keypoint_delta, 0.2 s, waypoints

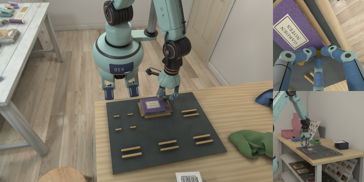R 153 557 508, 0 100 0, 79 0 61, 11, tips 0 -13 146, 12 7 146, -12 7 146. Base. Camera 615, 3 72 69, 100 -4 0

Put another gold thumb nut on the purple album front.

R500500500505500516495500484t500506497i491496495m509495495 B500500500
